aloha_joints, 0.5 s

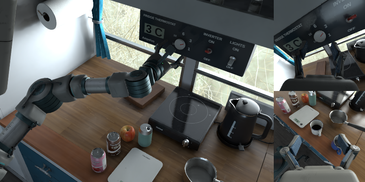R joints -11 51 45 142 -90 74 -14, 382 -318 991, 67 53 -52, 65 -75 8, 96. L joints 119 4 -81 70 -156 72 42, 705 -51 1331, 100 1 0, 1 -86 -51, 64. Torso joints 269. Camera -12 -357 1811, 64 40 -66, 55 -83 3
[2.082, 0.067, -1.422, 1.229, -2.720, 1.263, 0.742, 0.67, -0.188, 0.891, 0.782, 2.475, -1.562, 1.285, -0.250, 1.00, 0.269]

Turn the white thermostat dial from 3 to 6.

[2.142, -0.015, -1.555, 0.980, -2.611, 1.071, 0.742, 0.30, -0.186, 0.893, 0.783, 2.476, -1.561, 1.285, -0.248, 1.00, 0.269]
